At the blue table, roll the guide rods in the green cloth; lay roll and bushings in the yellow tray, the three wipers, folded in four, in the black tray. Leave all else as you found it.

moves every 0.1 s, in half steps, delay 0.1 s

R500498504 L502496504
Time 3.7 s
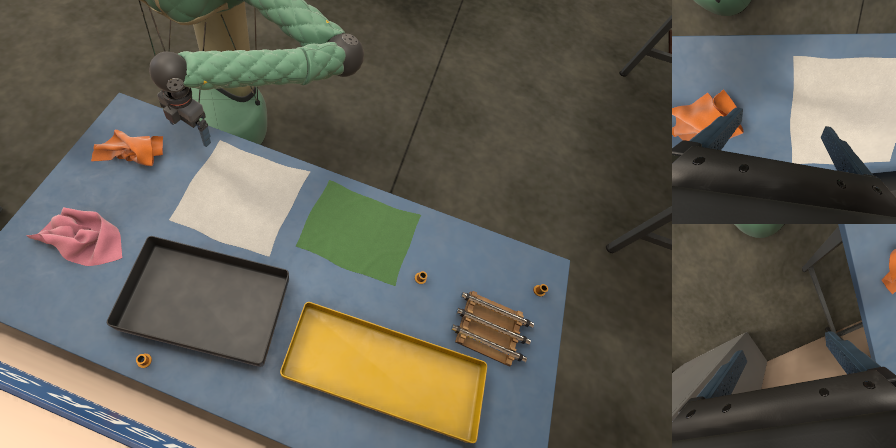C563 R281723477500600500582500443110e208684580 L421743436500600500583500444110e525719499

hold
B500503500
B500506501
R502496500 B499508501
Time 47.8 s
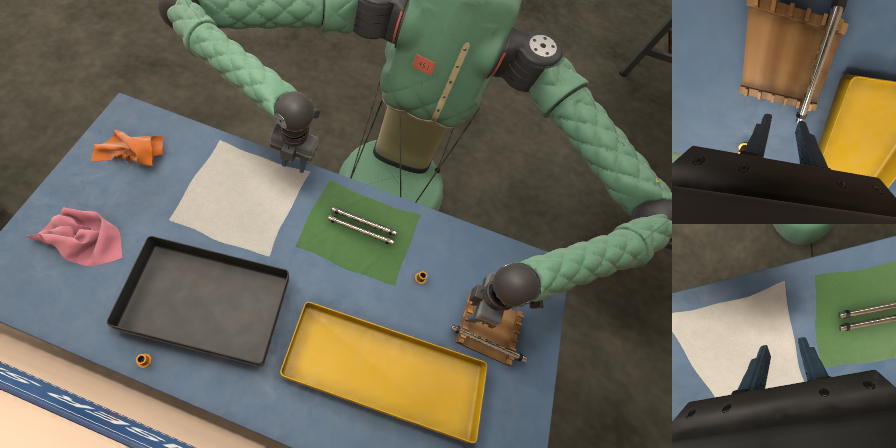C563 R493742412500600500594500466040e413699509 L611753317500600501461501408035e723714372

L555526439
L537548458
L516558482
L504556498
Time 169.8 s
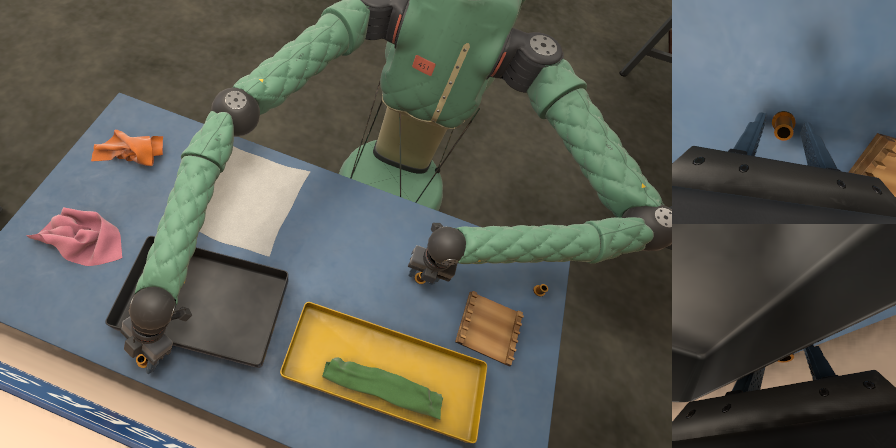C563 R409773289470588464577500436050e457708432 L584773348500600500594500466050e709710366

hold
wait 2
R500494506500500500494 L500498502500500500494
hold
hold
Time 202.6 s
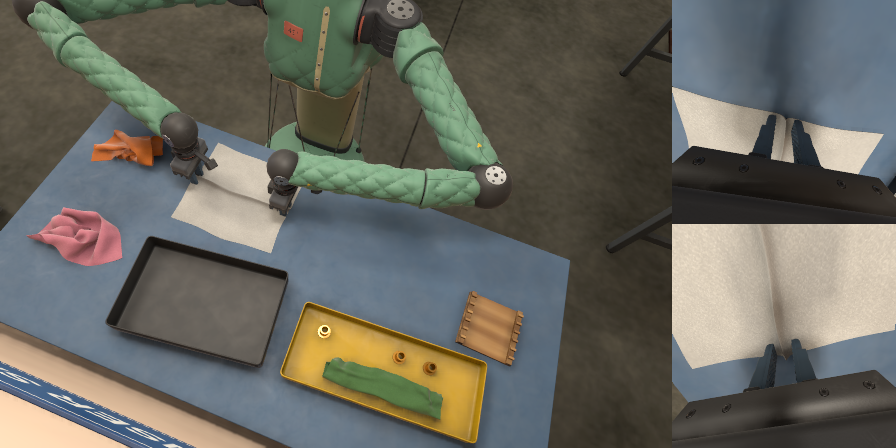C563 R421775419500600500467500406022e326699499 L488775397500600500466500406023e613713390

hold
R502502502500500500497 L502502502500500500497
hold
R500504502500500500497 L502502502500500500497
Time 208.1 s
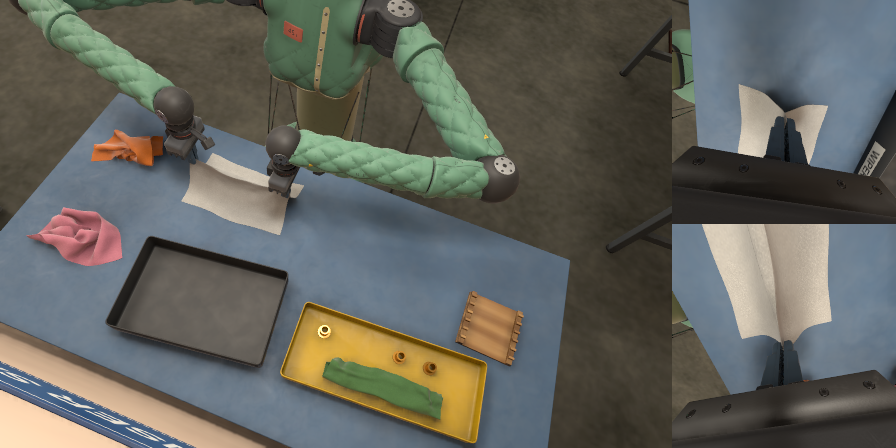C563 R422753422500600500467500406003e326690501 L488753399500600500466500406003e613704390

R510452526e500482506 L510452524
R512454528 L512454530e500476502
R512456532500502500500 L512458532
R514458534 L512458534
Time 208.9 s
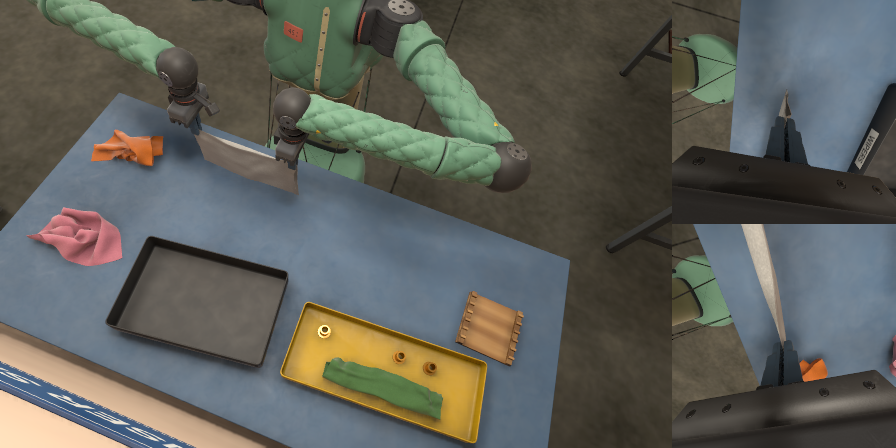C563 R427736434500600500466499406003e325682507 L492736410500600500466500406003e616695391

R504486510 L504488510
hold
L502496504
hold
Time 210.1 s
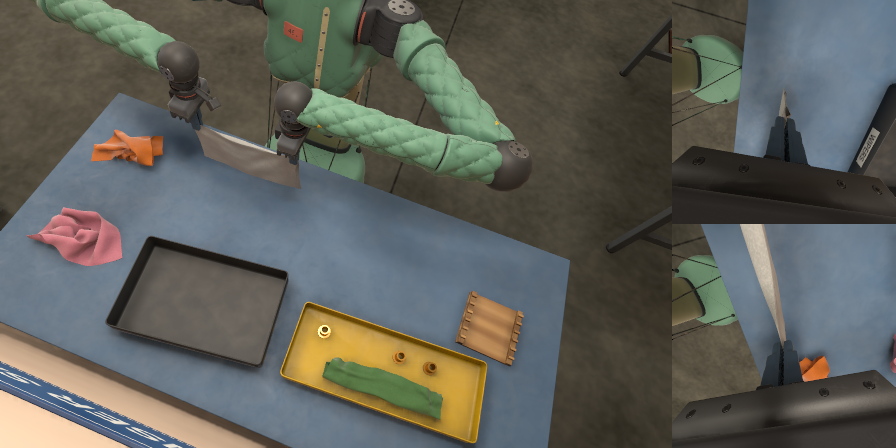C563 R427735435500600500466500406003e325681507 L493734412500600500466500406003e616694391

hold
hold
hold
R500502500 L500502500
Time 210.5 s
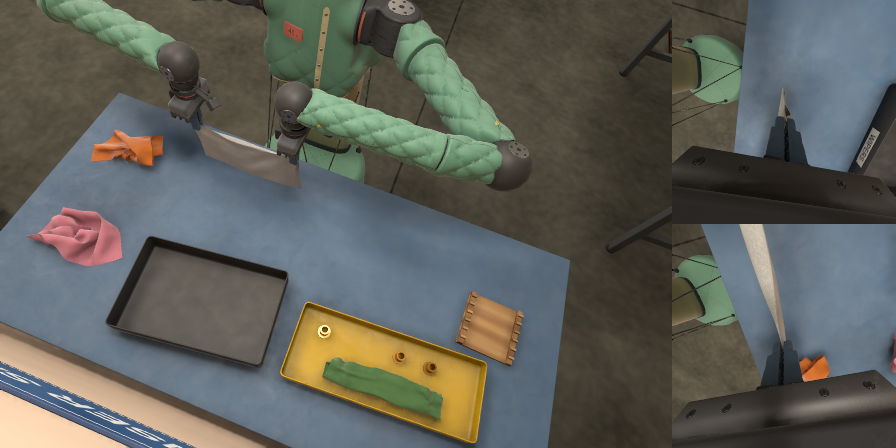C563 R427735435500600500466500406003e325681507 L493734412500600500466500406003e616694391

R500508496502500500500 L498508496502500498500
R496518492506498498500 L496518490504500498500
R494526486508498496500 L494526486508500498500
R492528482510500496500e504520480 L494528482510500496500
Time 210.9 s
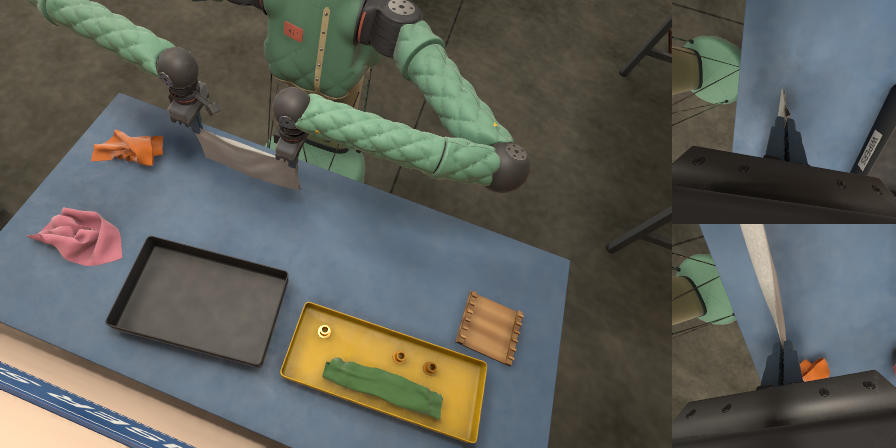C563 R427738434501600503467503406003e325682506 L492737410501600502466503406003e615695391

R494526480512500496500e506516476 L492526480512500496500
R492522478512500494500e508516476 L492522480512500496500
R492520478512500494500 L492520478512500494500
R490518476514500494500 L492518476514500494500
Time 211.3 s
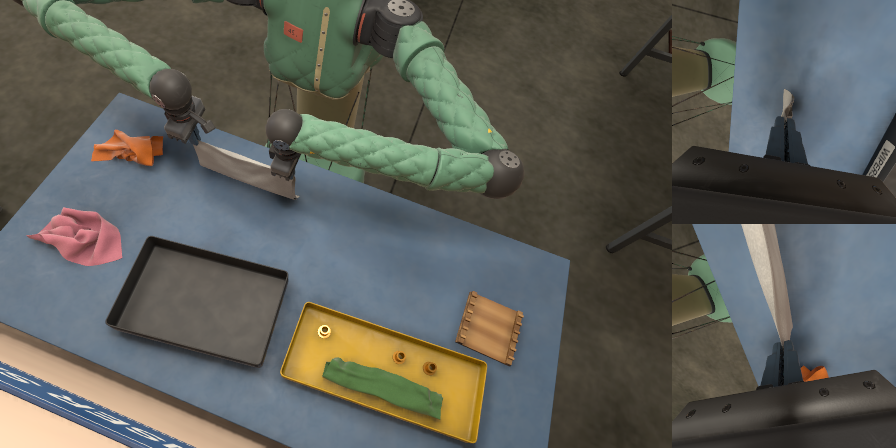C563 R425744429504599512467513406003e326686503 L491744405505599512466513407003e613699390

R492520476514500496500 L492520476514498496500
R492520476514500496500 L492522476514498496500
R492520478514500494500 L492520478512500494500
R490520478512500494500e504518482 L490520478512502494500e474514492
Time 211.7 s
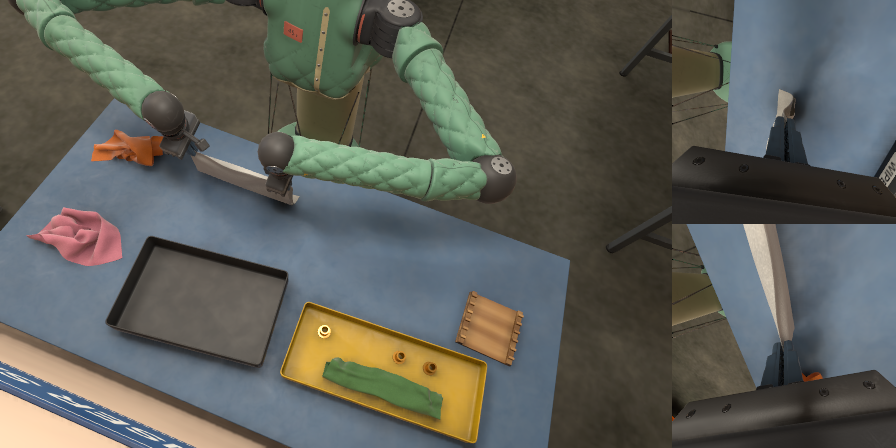C563 R423748423508597523468524408003e327689498 L489748400508597522468524408003e610703388

R492520478512500496500 L490520478512500496500e476514492
R492520476512500496500 L492520476514500496500
R492520476512500496500 L494520478514500494500
R492524478514500496500 L492524478512500494500
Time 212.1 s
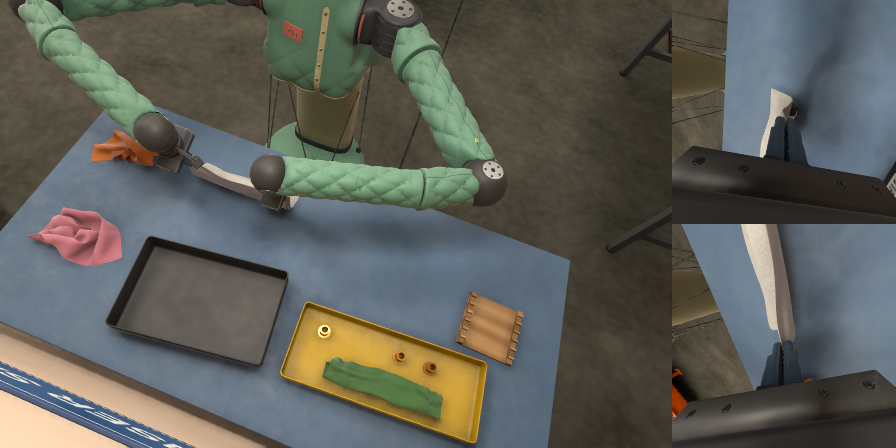C563 R421753418511594532469534411003e329691494 L487753394512594532468534411003e607706387

R492520478512500496500 L490520478512500496500
R492520478512500494500 L492520478512500496500
R492520478512500494500 L492520478512500496500
R492520478514500496500 L490520478512500494500
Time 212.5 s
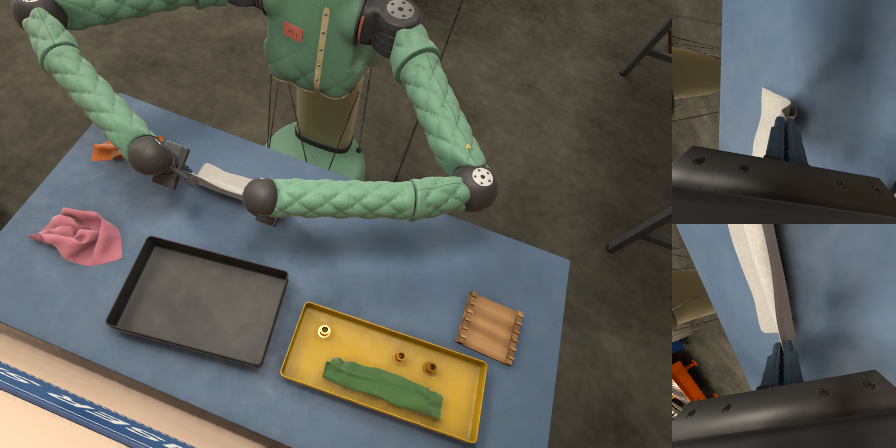C563 R419758412515590541470544415003e332695489 L485758389515590541470543415003e602710386

R492520478512500496500 L492520478512500494500
R492520478512500496500 L492520476514500496500
R492520478512500496500 L492520478514500496500
R492520478512500496500 L492520478512500494500e460514491
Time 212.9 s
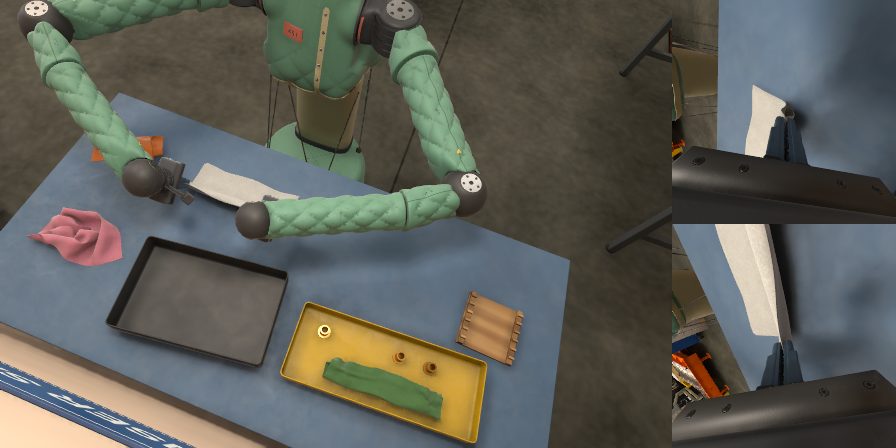C563 R417763407517585549472552420003e335699483 L483763384518585550472553420003e597714384

R490520478514500494500 L492520478512500494500e462498492
R490520476514500494500 L490518476512500496500e456484489
R492518476512500496500 L490516476512500496500e458496491
R494516482510500496500 L492514482510500496500e462506494
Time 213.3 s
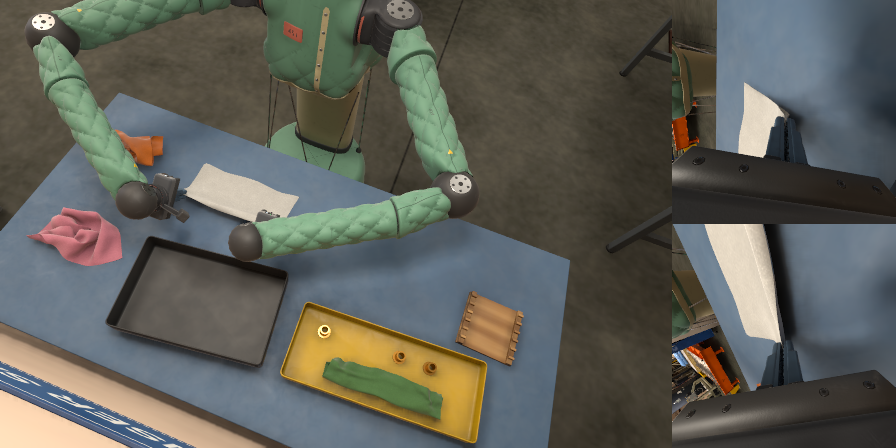C563 R415768402521579558474562426003e338703478 L481768378521579558474562426003e591713383

R496510486508500496500 L494512486508500496500e464498494
R496506490506500498500 L498506490506500498500e468490494
R498502494 L500502494e478492496
R500498498502500500500 L500500500
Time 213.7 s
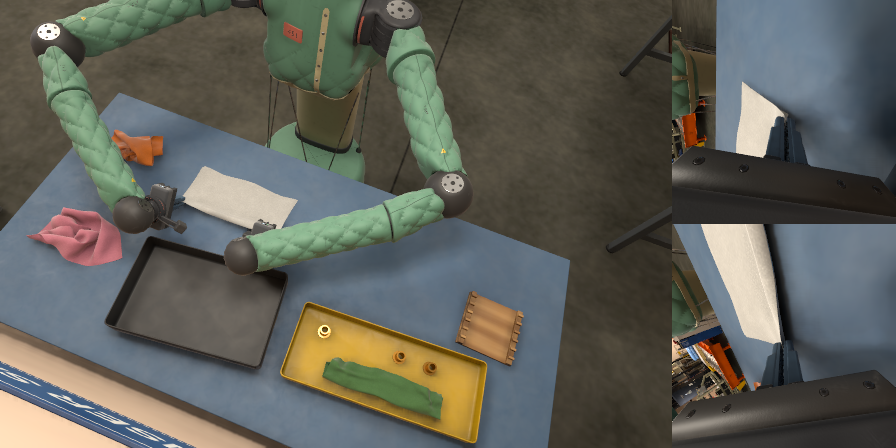C563 R414771398522575563475566430003e341707474 L480771375522575562475566429003e587710382

L500500502502500498500
hold
hold
L500498502500500500500
hold
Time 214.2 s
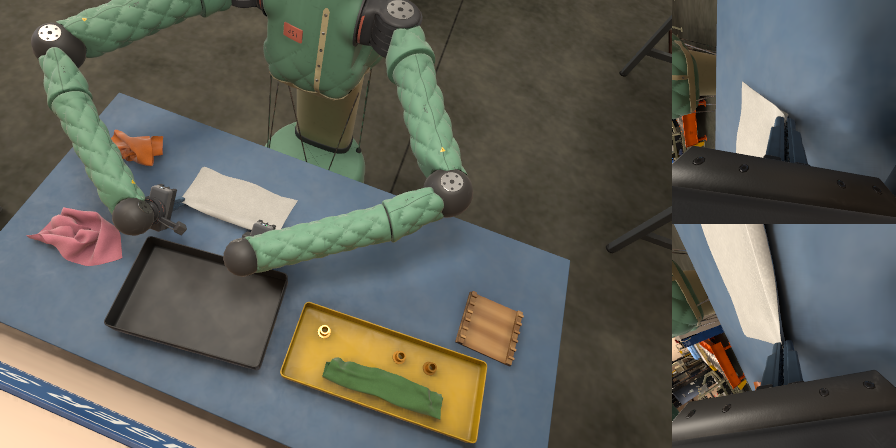C563 R414771398522574563475567430003e342707473 L480771375523575562475566429003e586709382

hold
hold
L502498502500500500500
hold
hold
L500496502
R500498502500500500529 L500496502500500500529
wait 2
R502496502
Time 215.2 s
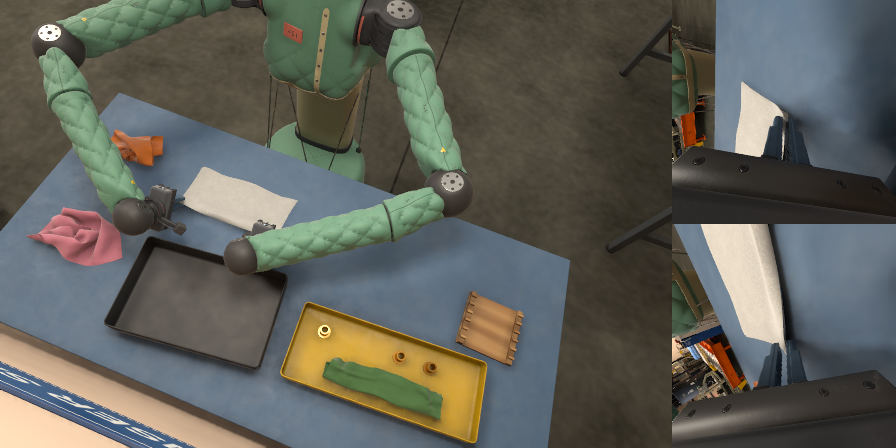C563 R414771398522574563475567430019e342707473 L480771375522576561475565428017e586709382

hold
R494498502496500502500 L506496500
R486492506492500504500 L516490496496502504500
R472484514482500506500 L532482494486500508500
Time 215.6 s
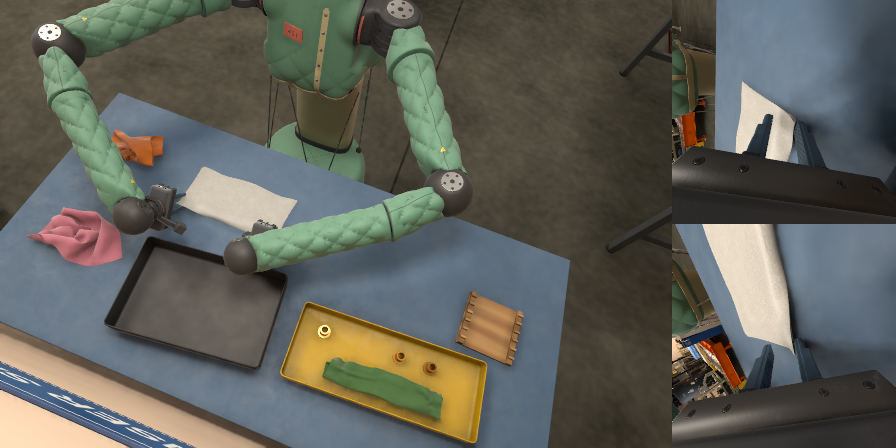C563 R414771398522575563475566430031e341707474 L480771375523576562475566429032e586709382

R464472522472502510500 L546474497474498510500
R466468522468508516500 L544470505468492510500
R484472514472514516500 L528472516470486508500e554476515
R496476502474520516500 L516478522472480506500e540474513
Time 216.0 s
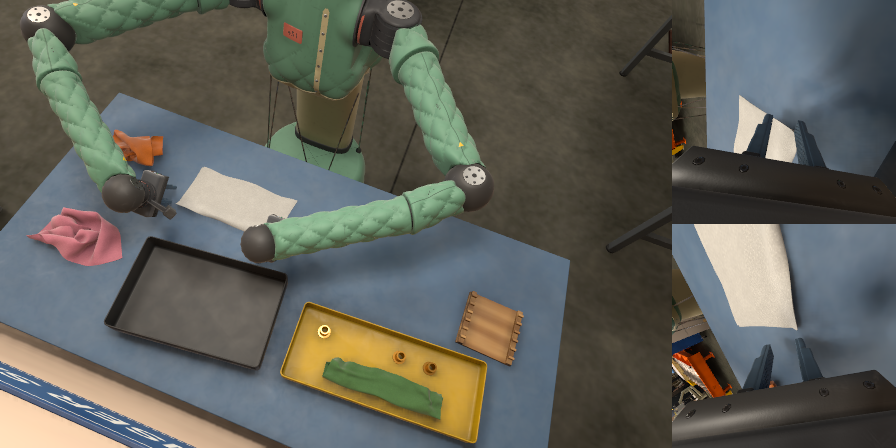C563 R407766402518586548469551420032e334702484 L488766374516586549474551418032e600705385

R500480496476524516500 L508480524472476504500
R504478494478524516500 L506478528472474502500
R506476496478524516500 L506476530474474502500
R506476498476526516500e496478512 L506476530474474504500
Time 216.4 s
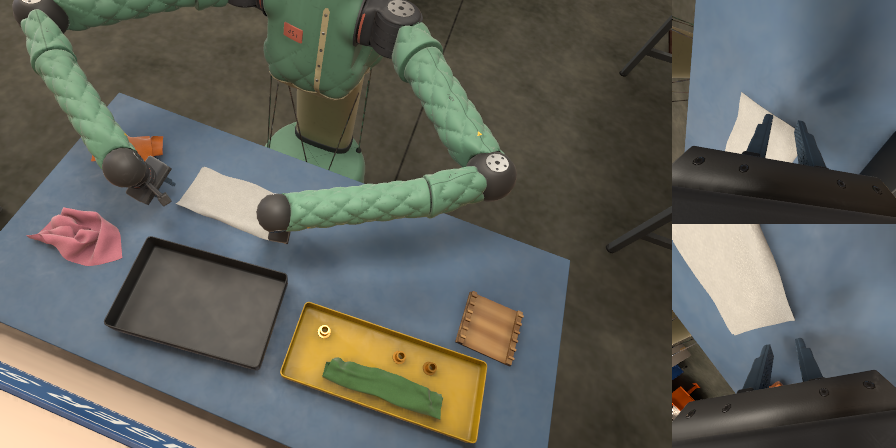C563 R407762401513595529451532419032e330697491 L490762379508595531487532406032e609698388

R506476498476526516500e496478512 L506478530472476504500
R508478496480526514500e500482504 L506478530474476504500
R508480494482528514500 L504478530476474502500
R512484492484530512500 L500482530480470502500
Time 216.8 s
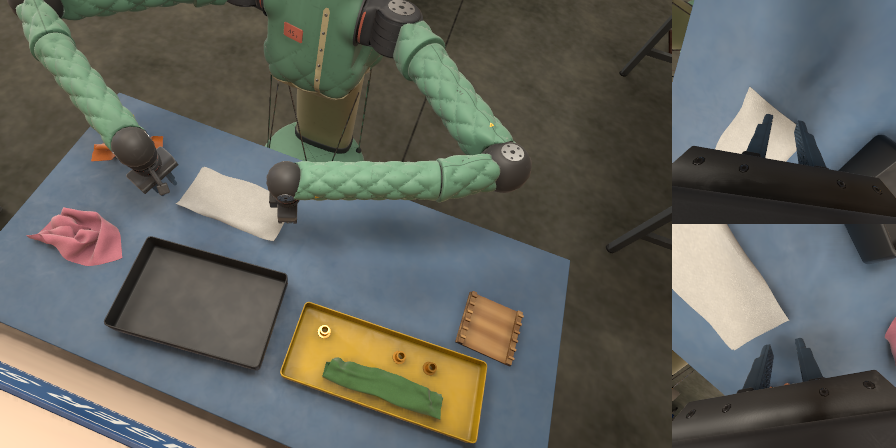C563 R408758400506599510433512427032e329691495 L491758385501599512505512401032e616693391

R516484490488532510500 L492486532486466500500
R520490488492534506500 L484492532494464500500
R524494486496536502500 L478494530498464500500e472490490
R526498486500538500500 L476496532500464500500
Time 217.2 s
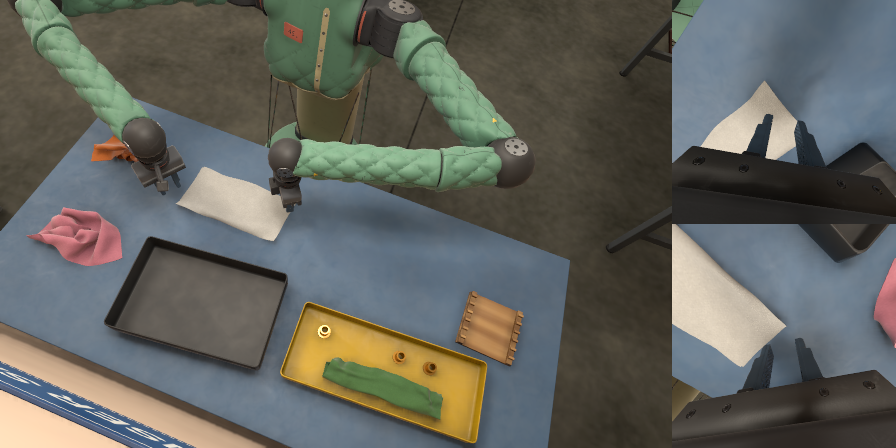C563 R411755398500600500417500444032e330688494 L489755392500600501529501404032e615691391

R528496486500538500500 L476496534500464500500
R526496486500536500500e520494464 L476498534500464500500
R526496486500536500500 L476498532500462500500
R526498486500538500500 L478498532500462500500
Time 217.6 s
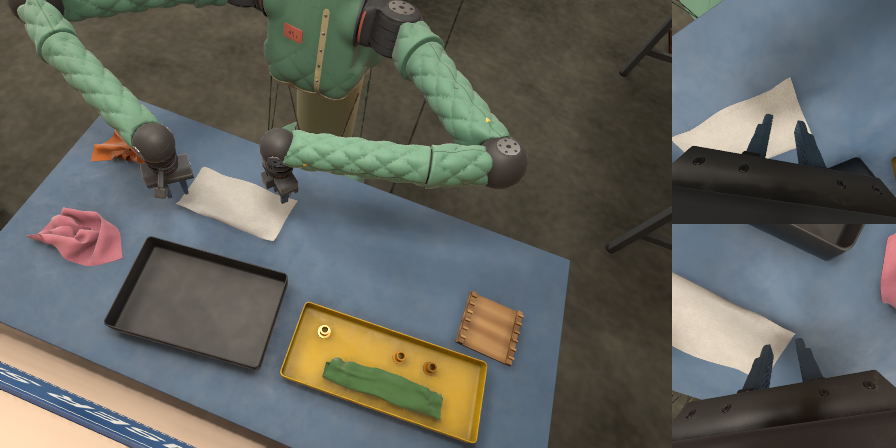C563 R417755394500600500405500469032e333687488 L484755398500600501554501416032e609688389

R528500486500538500500 L478500534500462500500
R528496486500536500500 L476496532500464500500
R526496486500536500500 L476496530500464502500
R528496486498536500500 L476496532500464502500
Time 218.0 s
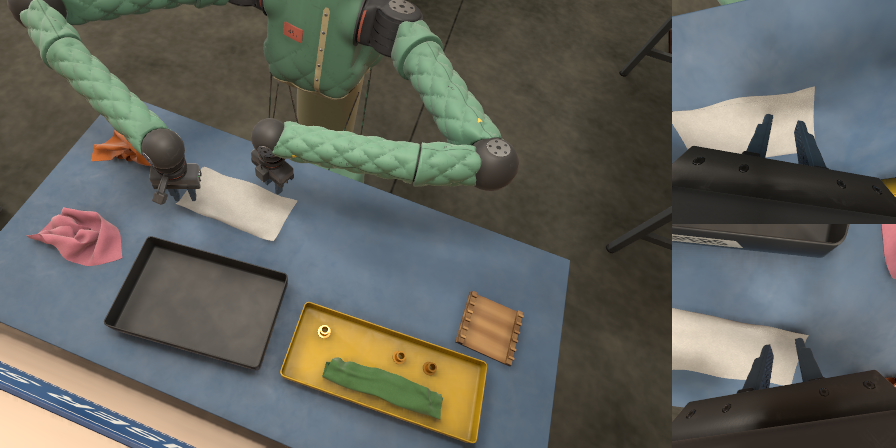C563 R422755391500600501400500497032e337686483 L479755404500600501575501434032e603687387

R528498484498538500500 L478498532500464500500
R524498486500534500500e522496468 L480498530500468500500e464496494
R520498490500526500500 L482498524500472500500e470494494
R514496494500518500500 L488496518500480500500
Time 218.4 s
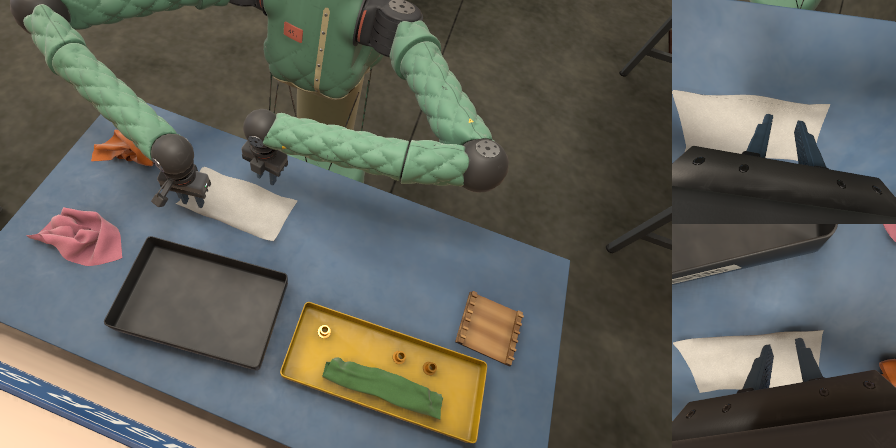C563 R428755388500600500403500524032e341685478 L473755410499600500590501456032e596685385

R508496498500512500500 L494496512500488500500
R506496500 L496498508
hold
hold
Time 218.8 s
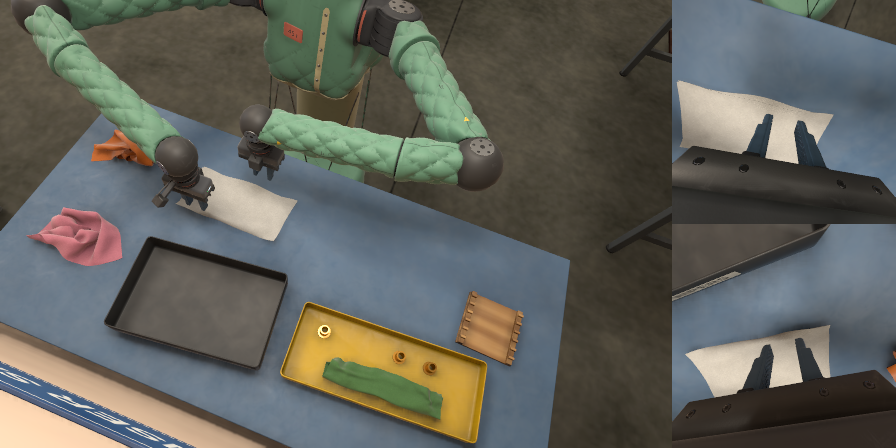C563 R430755387500600500406500533032e342684476 L471755413499600500594501466032e593684385

hold
hold
L502496502
hold
L502498502
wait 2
R502498502500502500514 L500498502500498500514
R506500500 L498500502
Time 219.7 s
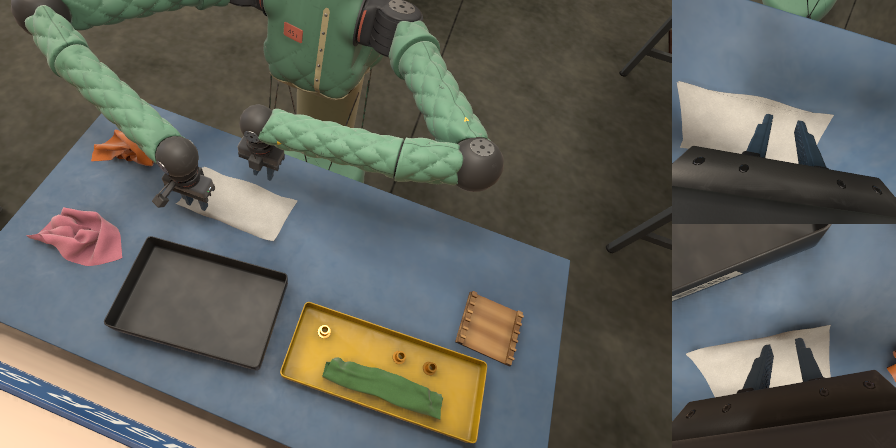C563 R430755387500600500406500533032e342684476 L472755413499600500594501466032e593684385

R514504500 L492504504
R526512500 L480514506
R536518498 L472520508
R544522499 L468524508
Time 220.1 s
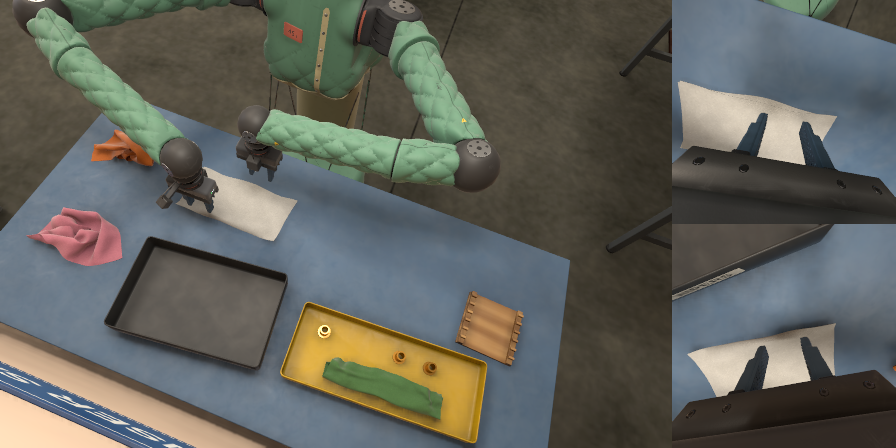C563 R433757386500600500406500534046e343684474 L469757413499600500594501466046e591685384

R546522499 L468522508
R544522501498500502500 L470524508
R542524501 L472526510
R534530500 L480530508e472520494
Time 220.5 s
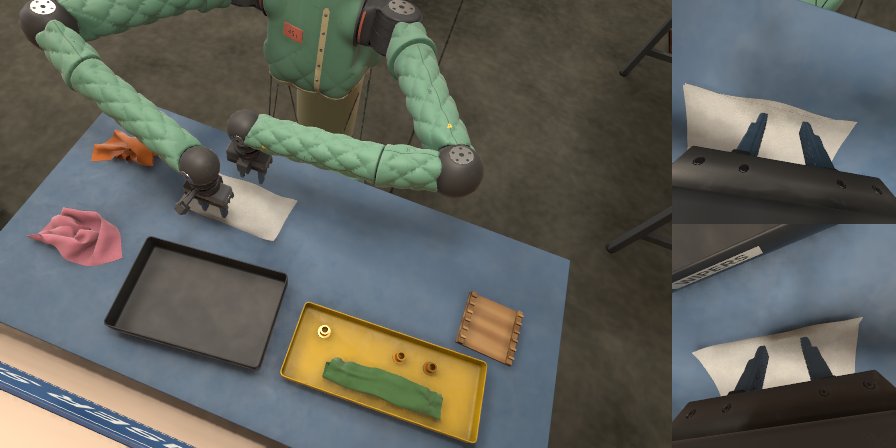C563 R442762386500600500406500534046e348686468 L463763414500600500594500466046e583688382

R524534500 L488532504
R514534500 L494530502
R506530502 L498526502
R500518502 L500516502
